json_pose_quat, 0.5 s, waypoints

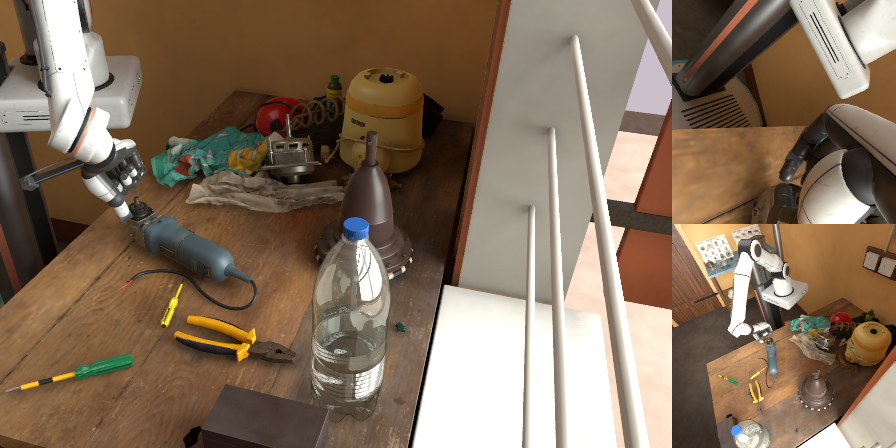R 202 -403 824, 28 9 -95, -30 95 0, 0, tips 24 53 155, 26 80 157, 9 61 97, -14 56 87, -31 58 79. Base. Camera 442 -1478 1511, 14 81 -56, 99 -15 3
{"arm": {"position": [0.202, -0.403, 0.824], "rotation": [0.148, -0.150, 0.977, 0.025], "gripper": 0.000, "thumb": [0.024, 0.053, 0.155], "index": [0.026, 0.080, 0.157], "middle": [0.009, 0.061, 0.097], "ring": [-0.014, 0.056, 0.087], "little": [-0.031, 0.058, 0.079]}, "base": [0.000, 0.000, 0.000]}

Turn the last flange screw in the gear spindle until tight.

{"arm": {"position": [0.203, -0.403, 0.824], "rotation": [0.140, -0.245, 0.958, 0.040], "thumb": [0.025, 0.054, 0.155], "middle": [0.009, 0.062, 0.105], "ring": [-0.014, 0.057, 0.094], "little": [-0.030, 0.056, 0.082]}}
